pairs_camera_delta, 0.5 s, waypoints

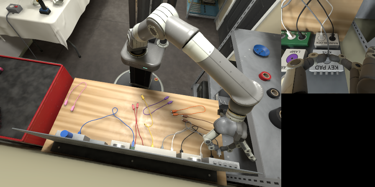R 341 246 607, -8 88 46, 99 12 -7, 6, tips 0 -17 157, 30 121 160, 0 13 159, -30 122 159. Base. Camera 1666, 3 -46 -89

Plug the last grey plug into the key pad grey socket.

position x=-2 y=+13 z=-5 rotation rx=-0.1 ry=-0.1 rz=+0.2 grip=-6 thumb thumb_x=+0 thumb_y=+19 thumb_z=-13 index index_x=+0 index_y=+2 index_z=-1 middle middle_x=+0 middle_y=-31 middle_z=-24 ring ring_x=+0 ring_y=+5 ring_z=-5 | base forward=+0 left=+0 turn_left=+0.0
